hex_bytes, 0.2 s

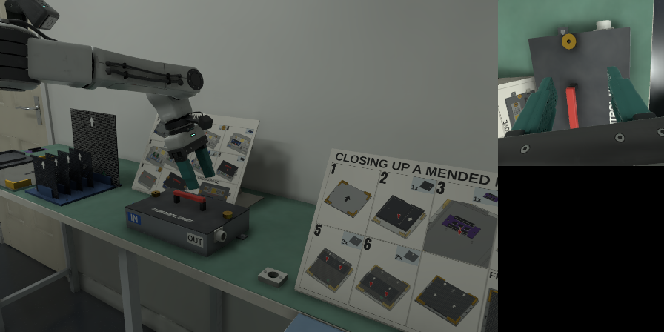R -113 288 856, 33 94 -1, -45 15 -88, 60. Base. Camera 452, 0 29 96, 100 -1 0

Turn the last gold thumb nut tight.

74285C7388768DC80B007800800800
